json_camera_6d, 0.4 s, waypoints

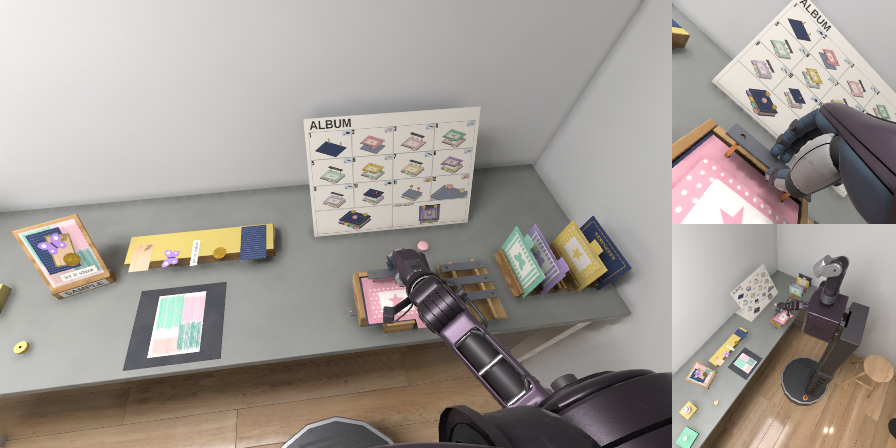R 127 104 715, -7 33 94, -16 -94 31, 12, tips 13 27 104, 20 50 105, 6 53 105, -9 35 50, -18 34 45. Base. Camera 1576, 0 -59 -81
{"arm": {"position": [0.127, 0.104, 0.715], "rotation": [-0.984, 0.131, -0.117, -0.162, -0.935, 0.314], "gripper": 0.012, "thumb": [0.013, 0.027, 0.104], "index": [0.020, 0.050, 0.105], "middle": [0.006, 0.053, 0.105], "ring": [-0.009, 0.035, 0.050], "little": [-0.018, 0.034, 0.045]}, "base": [0.000, 0.000, 0.000]}

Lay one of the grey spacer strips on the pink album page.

{"arm": {"position": [0.128, 0.108, 0.720], "rotation": [-0.985, 0.129, -0.118, -0.160, -0.935, 0.318], "gripper": 0.000, "thumb": [0.013, 0.031, 0.103], "index": [0.019, 0.051, 0.105], "middle": [0.006, 0.047, 0.103], "ring": [-0.008, 0.034, 0.050], "little": [-0.018, 0.034, 0.045]}, "base": [0.000, 0.000, 0.000]}
